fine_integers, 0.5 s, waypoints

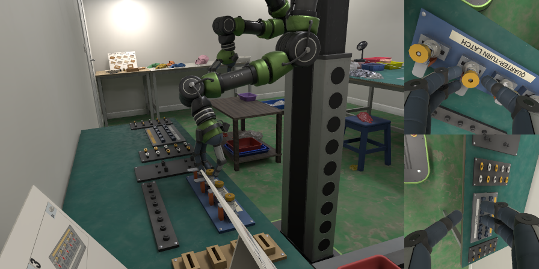R 224 -198 248, 47 7 -88, 87 12 48, 26, tips 0 -22 145, 12 21 147, -12 21 147. L 434 241 70, 2 -2 -100, -36 93 -2, 28, tips 0 23 146, 12 -22 147, -12 -22 147. Base. Camera 707 1006 450, -30 -90 -31, -94 33 -6
22424,-19823,24848,18186,20844,5310,2561,0,-2184,14526,1152,2066,14679,-1151,2107,14690,43371,24059,6986,-5782,30744,-305,2763,0,2285,14579,1151,-2186,14695,-1152,-2190,14700,0,0,0

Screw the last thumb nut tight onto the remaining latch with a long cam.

22399,-19823,24896,18186,20846,5305,2552,0,-2096,14524,1151,2045,14671,-1151,2076,14686,43049,23749,6986,-22175,21031,-1176,2688,0,2205,14575,1151,-2225,14689,-1152,-2203,14695,-5,2,-9
